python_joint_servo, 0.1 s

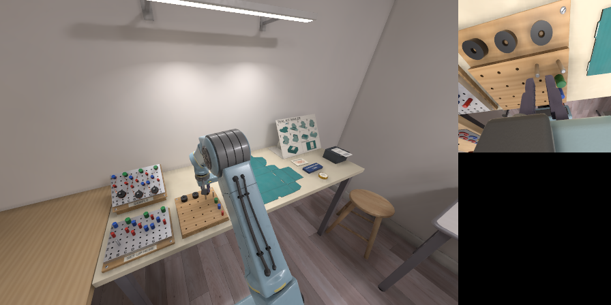R joints -5 33 -4 96 -13 59 -16, 590 24 59, 1 0 -100, 0 -100 0, 16. Torso joints 419. Camera 22 147 609, 79 -36 -50, -42 -91 0
arm.servo_j([-0.094, 0.581, -0.072, 1.678, -0.223, 1.028, -0.276])
arm.gripper.move(0.016)
torso.move(0.419)

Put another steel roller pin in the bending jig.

arm.servo_j([-0.096, 0.583, -0.073, 1.682, -0.221, 1.020, -0.272])
